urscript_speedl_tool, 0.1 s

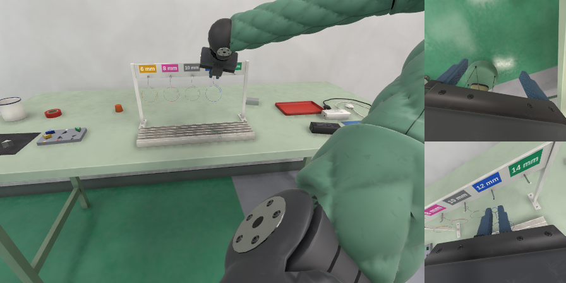R 9 194 782, -12 64 76, 99 16 2, 13. L -518 245 258, 0 100 0, 46 0 89, 110. Camera 407, 0 51 86, 100 0 0

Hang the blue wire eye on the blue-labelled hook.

speedl(in_tool([0.025, 0.004, 0.028, -0.01, 0.08, -0.48]), a=5) # right
rq_move(228) # right
speedl(in_tool([0.000, 0.000, 0.000, 0.00, 0.00, 0.00]), a=5) # left
rq_move(0) # left
